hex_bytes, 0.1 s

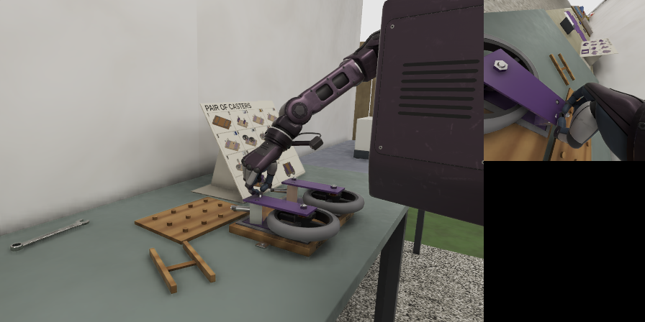R 37 226 716, -12 98 15, -74 1 -67, 3, tips 14 26 90, 16 47 92, 5 38 53, -8 36 48, -19 35 43. Base. Camera 307, 0 21 98, 100 -1 0

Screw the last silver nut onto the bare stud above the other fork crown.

8017F780082B8038BFFFF800800800800800800800800800800800800800800800800800800
